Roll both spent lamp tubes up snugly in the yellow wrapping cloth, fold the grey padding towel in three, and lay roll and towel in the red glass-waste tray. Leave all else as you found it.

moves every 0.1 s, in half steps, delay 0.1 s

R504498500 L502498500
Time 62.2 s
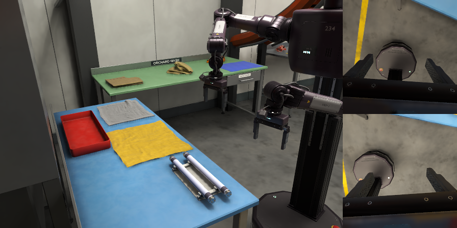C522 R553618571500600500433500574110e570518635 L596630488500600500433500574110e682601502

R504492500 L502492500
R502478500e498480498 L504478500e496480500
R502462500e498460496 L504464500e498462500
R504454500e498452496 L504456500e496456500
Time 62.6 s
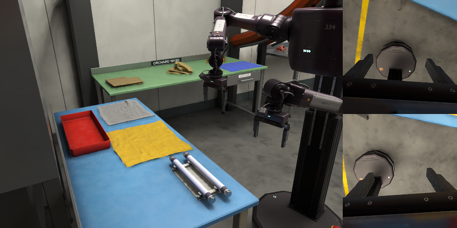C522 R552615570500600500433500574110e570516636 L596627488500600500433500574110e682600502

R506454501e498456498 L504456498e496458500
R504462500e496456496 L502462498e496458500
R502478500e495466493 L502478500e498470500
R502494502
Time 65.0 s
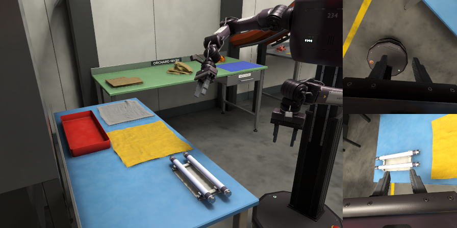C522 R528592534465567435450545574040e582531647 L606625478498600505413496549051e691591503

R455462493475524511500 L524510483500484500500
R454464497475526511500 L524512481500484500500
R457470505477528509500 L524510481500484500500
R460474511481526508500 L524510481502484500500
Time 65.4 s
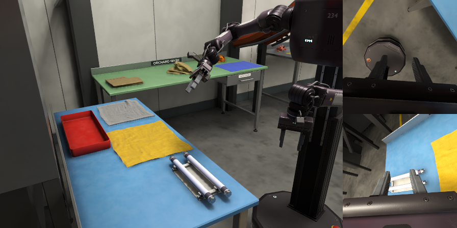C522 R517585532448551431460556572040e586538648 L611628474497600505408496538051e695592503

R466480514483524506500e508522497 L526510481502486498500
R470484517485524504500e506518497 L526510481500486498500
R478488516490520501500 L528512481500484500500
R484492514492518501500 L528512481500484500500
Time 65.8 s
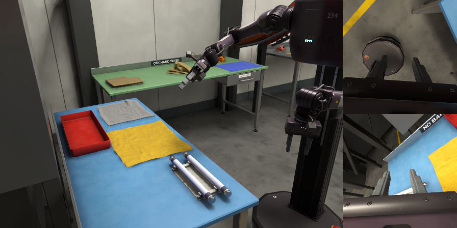C522 R509581535434541437472564571040e589544648 L617631469498600505404496527051e698593504

R488496515494516501500 L528508481498484500500
R490500517494514499500 L528508481498484500500
R490500517494514499500 L530510481500484498500
R490500515494512499500 L530510481500484498500
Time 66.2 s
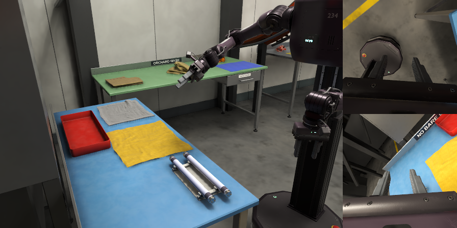C522 R506581539427538443480568571040e590547648 L623633465497600505401497514051e702593505

R490500515494512499500 L531510479498486500500
R490500515496512500500 L531508479498486500500
R492502513496512500500e498506496 L532508482498484498500
R496506514496512498500 L534508482498484498500
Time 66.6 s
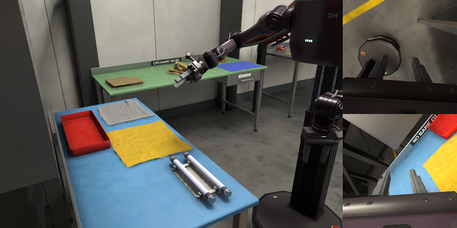C522 R502581542422537449487571570040e592550647 L629635461498600504400498503051e706593505

R498508514496510498500 L535508480498484500500
R498510514496510496500 L534508482498484500500
R500512514498510496500 L534508482498484498500
R500512514498510496500 L535506480498486498500
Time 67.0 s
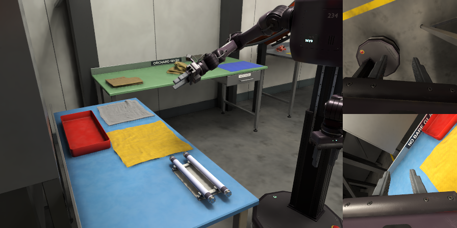C522 R501584545419538455495573568040e593552647 L636637457498600502401499490051e710593507

R500510514499510494500 L534506482498486498500
R500510514498512496500 L536506482498484498500
R503512512498512496500 L537506480496484498500
R503514512498512496500 L539506480496486498500
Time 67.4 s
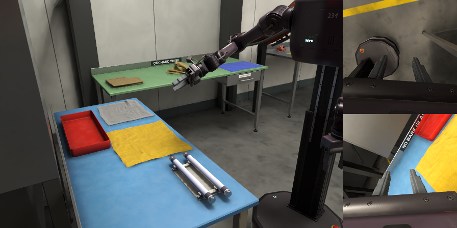C522 R501587548417540461504573568040e594554646 L644639453500600501402500478051e713592507

R506518515499514494500 L538504482496486500500
R510526515499514490500e503512492 L538504482496484500500
R514532516498516486500e503514490 L538504482496484498500
R518542516498518484500 L538504482496486498500
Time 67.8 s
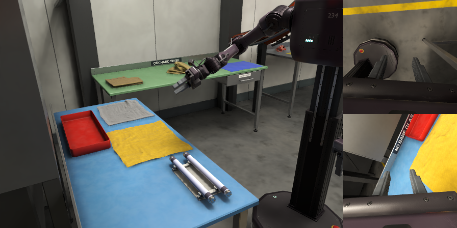C522 R502593551416546470516573566040e595557645 L652640449501600498406501467051e718592508

R525550513500518480500 L541502481496486498500
R533556510503518476500 L541502481496484498500
R544562505503518472500 L542502483494484497500
R554566500504516468500e527554463 L542500483494486497500
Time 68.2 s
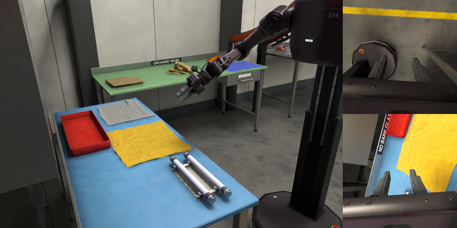C522 R507605554422560482537568563040e598563641 L660641445504600495410501456051e721591509

R561562493504514466500e532560453 L542500483496486498500
R564558487504510466500 L542500483496486498500
R569554480504506466500 L540498483494486497500
R571550476504504466500 L540498485494486497500
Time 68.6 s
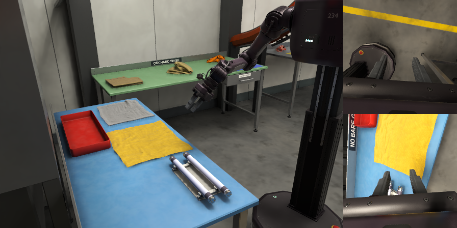C522 R521619552438578491559554560040e606576632 L669641441507599492416501446051e725590510

R576544473504502466500 L538498486494486497500
R578538469504498466500 L534498488496488498500
R578532467504496466500 L531498490496492498500
R581526465504496466500 L527496491496492498500
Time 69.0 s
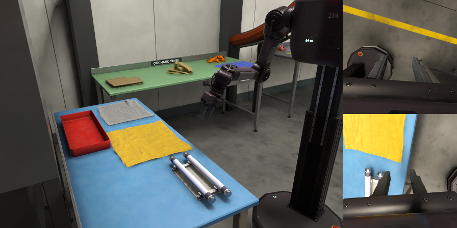C522 R537629546461592493571535562040e620589613 L677640438510599489421501438051e729589511

R572520468503494470500 L523496493496492500500
R562516473503494474500 L519498494496494500500
R549510480502494480500 L514498498498496500500
R534506488501496488500 L510498497498496500500
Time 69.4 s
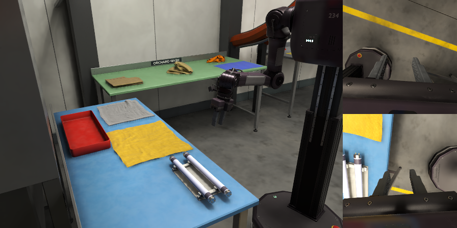C522 R553633539482598495573517566040e631593594 L682640436511599487425500434051e731588512

R517504494501498494500 L506498499
hold
hold
hold
hold
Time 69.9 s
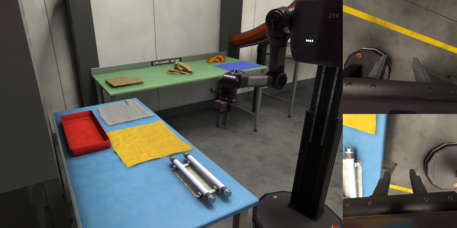C522 R556634538486599495573513567040e634593590 L683640436511598487426499433051e731588512

hold
R502498504 L502498504
hold
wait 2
R500498502 B501498499
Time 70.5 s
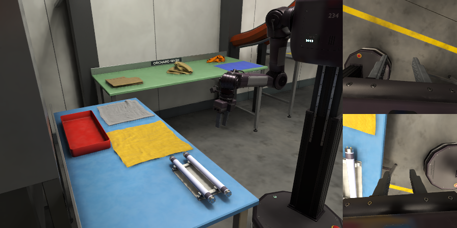C522 R556634538486599495573514567040e634593591 L683640436511598487426499433051e731588513

B504494498
B509488496
B514480494
B519473492
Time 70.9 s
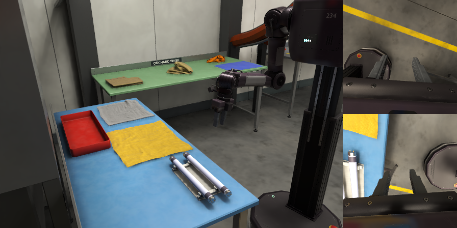C522 R552633540486599496574514566040e631593591 L678640437511599487425499434051e728588513

B523468490
B526463487
B529458486
B531454485
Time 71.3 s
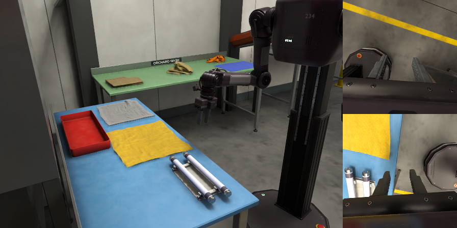C522 R532634549486599496576513564040e615593597 L655640441511598486423499437051e710588515

B534450484
B536447483
B538445482
B538444481
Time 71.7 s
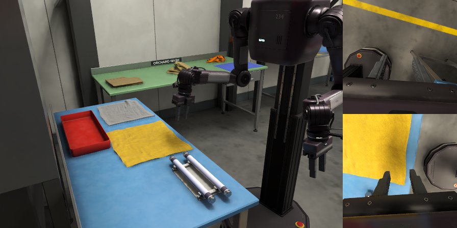C522 R505634563486599497579514560040e591593607 L622640450510598486420499441051e681588520

B539443481
B539444482
B538445483
B536447483
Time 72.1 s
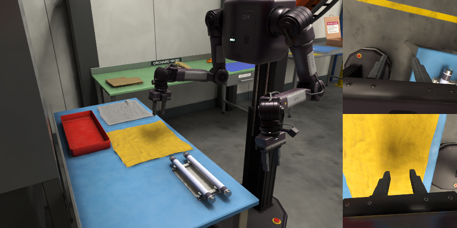C522 R475634581485599497582513555040e564593619 L586640461509598485416499445051e649588528

B534450483
B532453484
L504498500500500500500 B530457486
B527462488
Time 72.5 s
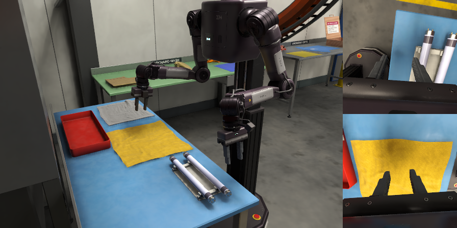C522 R451634598485599498585513551040e541593632 L555640473508598485414500450051e621588537

B523467489
B518473491
B514479493
B510486496
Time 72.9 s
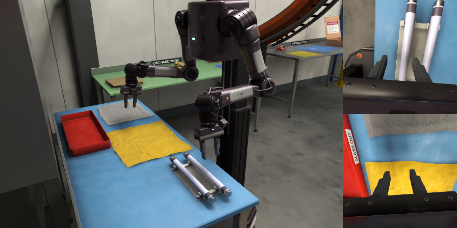C522 R435634610486599499587513548040e525593641 L535639481508598484412500452051e602588543

B506492498
hold
hold
hold
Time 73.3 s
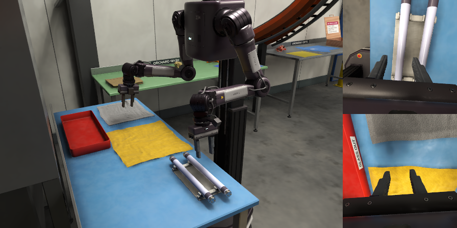C522 R432634612485599499587513548040e521593644 L532639483508598484412500453051e597588545

hold
hold
hold
hold
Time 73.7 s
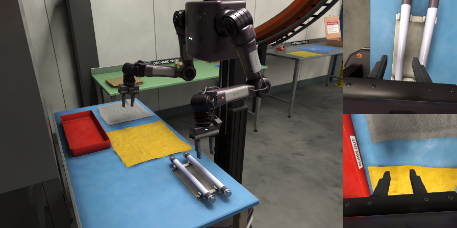C522 R433634612485599499587514548040e521593644 L532640482508598484412500453051e597588544

L502500500
hold
hold
L498518500509500505496
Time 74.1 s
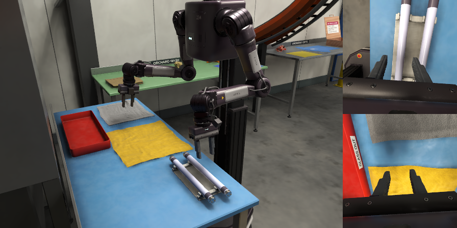C522 R432634612485599499587514548040e521593644 L532640482508598484412500453051e597588544

L496542498519502508500
L496558500521502511500
L496566502517502510500
L498564504509500505500
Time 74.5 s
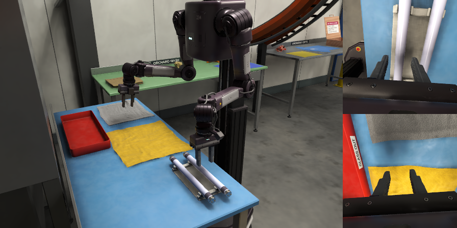C522 R432634612485599499587513548040e521593644 L531650482501600497411500454047e583591554

L502550502
L504526500500500500500
hold
hold
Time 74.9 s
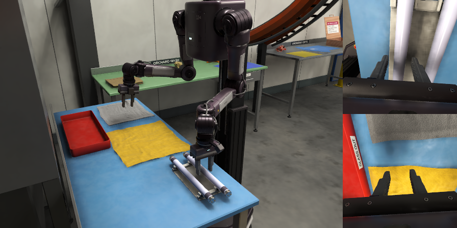C522 R432634612485599499587514548040e521593644 L531659482500600501411500454047e575592558

L502500500
L502500500500500500475
hold
hold
hold
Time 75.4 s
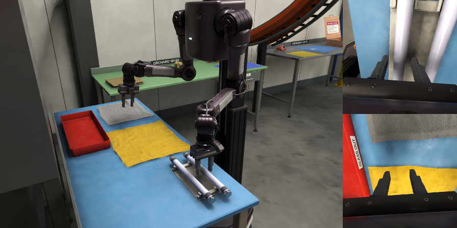C522 R432634612485599499587513548040e521593644 L531659482500600500411500454047e574592558

hold
hold
hold
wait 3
L500476500
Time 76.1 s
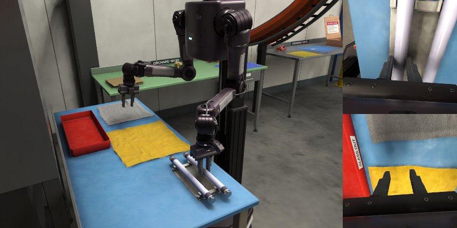C522 R432634612485599499587514548040e521593644 L531659482500600500411500454026e574592558

L500452504
L492440517
L484440536
L468460563
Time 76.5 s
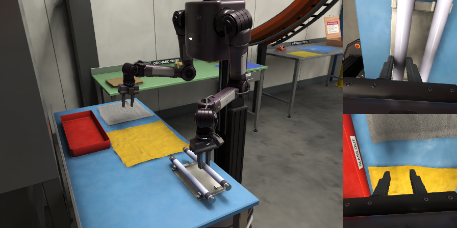C522 R432634612485599499587513548040e521593644 L530651483500600500411500454026e579592557

L458484586
L453496593
L451500593
L449500593
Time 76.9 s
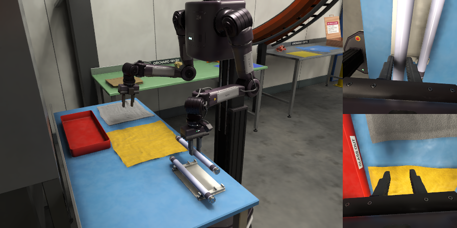C522 R432634612485599499587514548040e521593644 L521646500500600500411500454026e589590555

L451500593
L451500593
L451500595
L451500595
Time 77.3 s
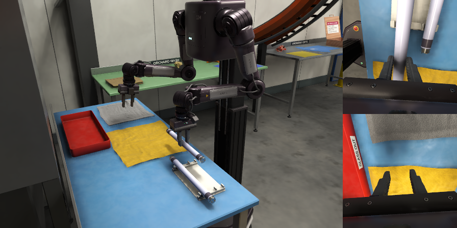C522 R432634612485599499587514548040e521593644 L509646521500600500411500454026e592590547

L451498593
L449498593
L449500593
L449498593
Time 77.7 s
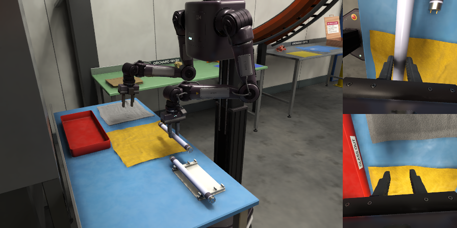C522 R432634612485599499587514548040e521593644 L498647542500600500411500454026e584591540

L449498593
L451500593
L453504589
L461520574
